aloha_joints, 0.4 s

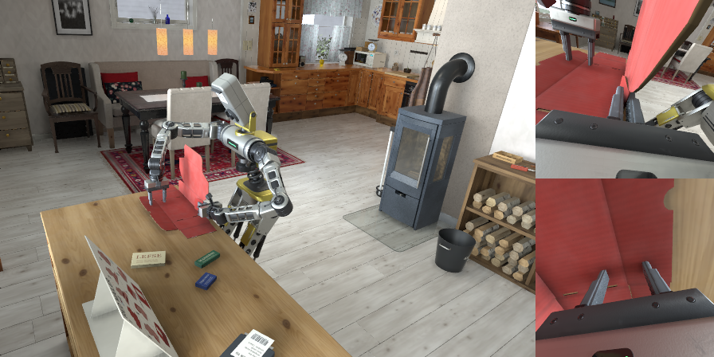R joints 94 22 -112 82 -83 70 -32, 494 -92 853, 0 0 -100, 100 1 0, 60. L joints 27 63 -61 111 -27 42 -107, 335 93 886, 3 -99 -14, -100 -3 -1, 6. Torso joints 387. Base. Camera 1054 1671 1795, -53 -75 -40, -83 55 6
[0.479, 1.108, -1.065, 1.933, -0.475, 0.740, -1.873, 0.06, 1.644, 0.376, -1.948, 1.430, -1.451, 1.230, -0.563, 0.54, 0.387, 0.000, 0.000, 0.000]

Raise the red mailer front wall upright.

[0.508, 1.091, -1.072, 1.897, -0.488, 0.786, -1.853, 0.37, 1.616, 0.372, -1.959, 1.416, -1.466, 1.209, -0.565, 0.54, 0.386, 0.000, 0.000, 0.000]
